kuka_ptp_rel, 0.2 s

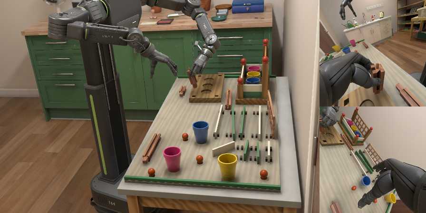R joints 110 75 -123 114 91 -38 -4, 482 -280 319, 0 0 -100, 77 64 0, 81, tips 13 -10 103, 18 89 104, 3 90 105, -11 90 102, -24 88 86. L joints 63 50 -100 88 -47 51 115, 393 146 151, -43 -19 -88, -19 97 -12, 20, tips 15 -21 105, 18 -55 107, 3 -54 107, -8 -33 55, -18 -33 50. Torso joints 850. Base. Camera 1327 -1600 910, -50 75 -43, 85 51 -10

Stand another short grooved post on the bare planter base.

L: PTP_REL {A1 -2.37, A2 -3.94, A3 1.44, A4 -6.45, A5 5.03, A6 1.45, A7 1.77}
L: GRIP(5.4)
